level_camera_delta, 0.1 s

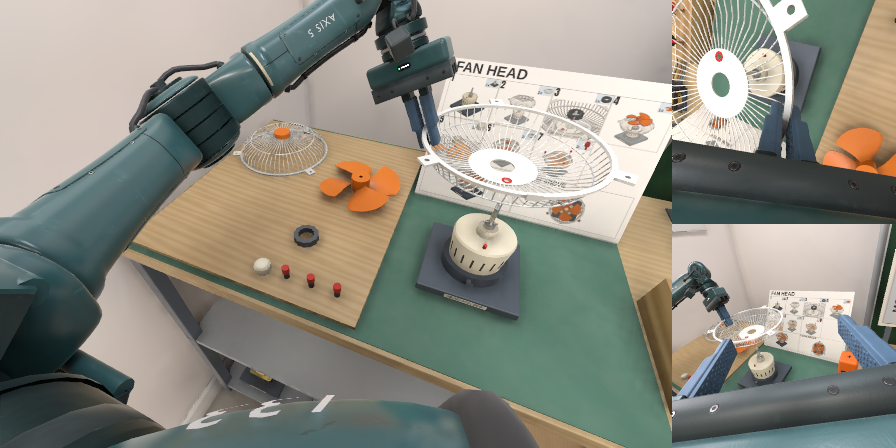R 423 87 73, -12 7 99, 99 -8 13, 110. L 140 237 426, 37 87 -33, -82 47 32, 6. Base. Head 23 45. Camera 1342, 0 70 71, 100 0 0

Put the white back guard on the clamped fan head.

R500500500 L515501501500517499494 B500500500 E500500
